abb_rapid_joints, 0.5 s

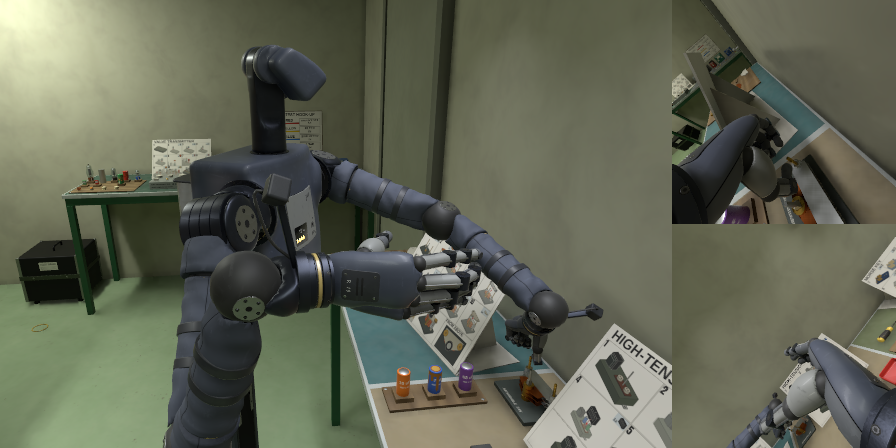R joints 13 36 44 129 91 -77 74, 423 -315 510, 32 95 -4, 95 -32 -1, 96, tips 15 -12 123, 21 106 124, 4 106 125, -13 107 122, -28 104 102. L joints 74 3 -102 42 63 -103 152, 618 173 84, 7 9 -99, 30 -95 -7, 16, tips 17 -25 107, 17 -68 108, 6 -44 74, -10 -40 66, -21 -39 59. Torso joints 837. Base. Camera 489 -832 711, -32 89 -32, 94 33 0
T_ROB_R: MoveAbsJ [12.8,35.9,44.4,129.5,90.9,-77.3,74.4], vmax, fine, tool0;
T_ROB_R: g_MoveTo 96.0;
T_ROB_R: Set_thumb [14.9,-12.0,123.1];
T_ROB_R: Set_index [21.1,105.6,124.2];
T_ROB_R: Set_middle [3.9,106.3,125.3];
T_ROB_R: Set_ring [-12.5,106.7,121.6];
T_ROB_R: Set_little [-28.1,104.3,102.2];
T_ROB_L: MoveAbsJ [74.3,3.5,-101.7,42.2,63.5,-103.1,151.6], vmax, fine, tool0;
T_ROB_L: g_MoveTo 15.6;
T_ROB_L: Set_thumb [16.9,-25.4,106.7];
T_ROB_L: Set_index [17.3,-68.4,107.7];
T_ROB_L: Set_middle [6.4,-43.6,74.1];
T_ROB_L: Set_ring [-9.8,-40.3,66.1];
T_ROB_L: Set_little [-21.5,-38.6,59.3];
Set_torso [837.4];
Set_base [0.0,0.0,0.0];

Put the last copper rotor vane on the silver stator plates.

T_ROB_R: MoveAbsJ [12.8,35.9,44.5,129.5,90.9,-77.3,74.4], vmax, fine, tool0;
T_ROB_L: MoveAbsJ [79.5,14.2,-97.2,63.7,65.5,-102.2,143.5], vmax, fine, tool0;
T_ROB_L: g_MoveTo 16.5;
T_ROB_L: Set_thumb [16.3,-24.9,106.7];
T_ROB_L: Set_index [17.1,-68.6,108.3];
T_ROB_L: Set_middle [6.4,-43.5,73.5];
T_ROB_L: Set_ring [-9.8,-40.4,65.5];
T_ROB_L: Set_little [-21.1,-38.8,58.7];
